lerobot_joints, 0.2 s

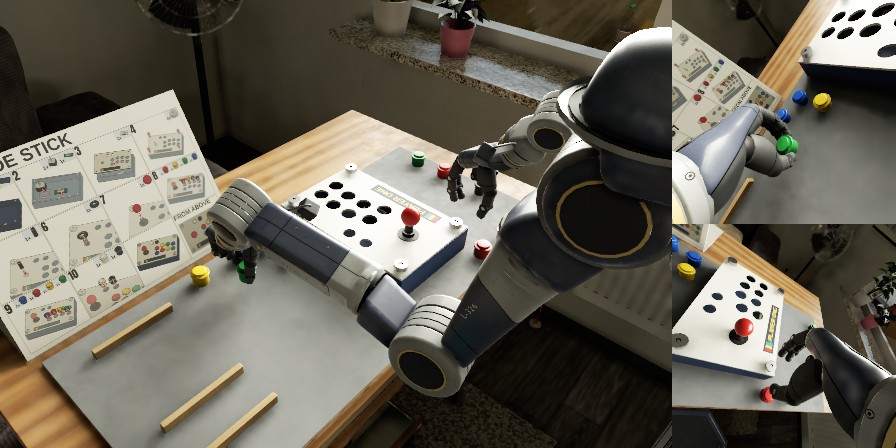R joints 16 -9 -44 126 -30 -90 34, 334 -122 135, 0 0 -100, 96 -28 0, 45, tips 14 17 124, 23 77 126, 6 77 125, -10 40 66, -22 39 60. L joints 9 26 2 74 22 -72 -41, 545 215 61, 0 0 -100, -88 47 0, 23, tips 15 -29 124, 23 -66 125, 6 -67 125, -10 -41 57, -21 -40 52. Torso joints 684. Base. Camera -35 630 715, 53 -58 -62, -73 -68 2
{"right_j1.pos": 15.8, "right_j2.pos": -9.3, "right_j3.pos": -43.8, "right_j4.pos": 125.8, "right_j5.pos": -29.6, "right_j6.pos": -90.0, "right_j7.pos": 34.3, "right_grip.pos": 47, "right_thumb_x.pos": 14.4, "right_thumb_y.pos": 16.9, "right_thumb_z.pos": 124.4, "right_index_x.pos": 23.3, "right_index_y.pos": 76.9, "right_index_z.pos": 125.7, "right_middle_x.pos": 6.4, "right_middle_y.pos": 77.1, "right_middle_z.pos": 125.4, "right_ring_x.pos": -9.8, "right_ring_y.pos": 40.2, "right_ring_z.pos": 66.0, "right_little_x.pos": -21.6, "right_little_y.pos": 38.9, "right_little_z.pos": 59.6, "left_j1.pos": 8.7, "left_j2.pos": 25.8, "left_j3.pos": 2.2, "left_j4.pos": 73.6, "left_j5.pos": 22.2, "left_j6.pos": -72.1, "left_j7.pos": -40.6, "left_grip.pos": 24, "left_thumb_x.pos": 15.0, "left_thumb_y.pos": -28.6, "left_thumb_z.pos": 123.9, "left_index_x.pos": 23.2, "left_index_y.pos": -66.4, "left_index_z.pos": 125.4, "left_middle_x.pos": 6.1, "left_middle_y.pos": -66.7, "left_middle_z.pos": 125.0, "left_ring_x.pos": -9.6, "left_ring_y.pos": -40.8, "left_ring_z.pos": 57.4, "left_little_x.pos": -21.4, "left_little_y.pos": -40.4, "left_little_z.pos": 52.5, "t1.pos": 683.7, "forward.pos": 0.0, "left.pos": 0.0, "turn_left.pos": 0.0}

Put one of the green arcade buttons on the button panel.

{"right_j1.pos": 15.9, "right_j2.pos": -17.4, "right_j3.pos": -41.4, "right_j4.pos": 125.5, "right_j5.pos": -37.2, "right_j6.pos": -85.5, "right_j7.pos": 40.7, "right_grip.pos": 47, "right_thumb_x.pos": 14.5, "right_thumb_y.pos": 16.7, "right_thumb_z.pos": 124.4, "right_index_x.pos": 23.3, "right_index_y.pos": 77.0, "right_index_z.pos": 125.6, "right_middle_x.pos": 6.4, "right_middle_y.pos": 77.2, "right_middle_z.pos": 125.3, "right_ring_x.pos": -9.8, "right_ring_y.pos": 40.3, "right_ring_z.pos": 65.8, "right_little_x.pos": -21.4, "right_little_y.pos": 38.8, "right_little_z.pos": 59.7, "left_j1.pos": 8.7, "left_j2.pos": 26.3, "left_j3.pos": 2.1, "left_j4.pos": 74.1, "left_j5.pos": 22.0, "left_j6.pos": -73.0, "left_j7.pos": -40.2, "left_grip.pos": 9, "left_thumb_x.pos": 16.2, "left_thumb_y.pos": -37.4, "left_thumb_z.pos": 121.7, "left_index_x.pos": 22.8, "left_index_y.pos": -62.3, "left_index_z.pos": 124.5, "left_middle_x.pos": 5.7, "left_middle_y.pos": -62.6, "left_middle_z.pos": 123.4, "left_ring_x.pos": -10.1, "left_ring_y.pos": -41.3, "left_ring_z.pos": 56.8, "left_little_x.pos": -21.1, "left_little_y.pos": -40.4, "left_little_z.pos": 52.4, "t1.pos": 683.7, "forward.pos": 0.0, "left.pos": -0.1, "turn_left.pos": 0.0}
